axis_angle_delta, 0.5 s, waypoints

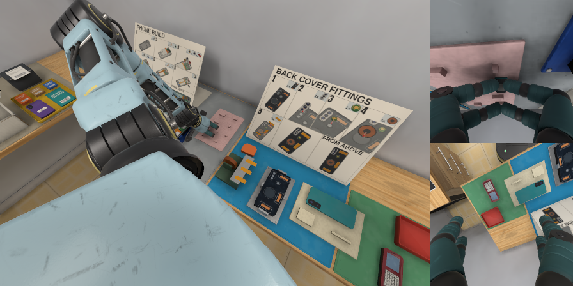R 545 -164 332, 0 0 -100, 0 100 0, 112, tips 19 -66 131, 19 66 131, -19 66 131, -19 -66 131. L 338 513 13, 53 19 -83, -34 94 0, 4, tips 19 10 109, 19 -11 109, -19 -6 108, -19 7 108. Base. Head 58 55. Camera 91 63 624, 30 48 -82, 85 -53 0

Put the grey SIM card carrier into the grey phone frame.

right position: 0.0 0.0 0.0
left position: -0.4 0.1 3.1; rotation: -0.01 0.05 -1.00 16.6; gripper: 0.0; thumb: 0.0 -0.3 -0.2; index: 0.0 0.5 -0.3; middle: 0.0 0.2 -0.1; ring: 0.0 -0.2 -0.1
base: 0.0 0.0 0.0
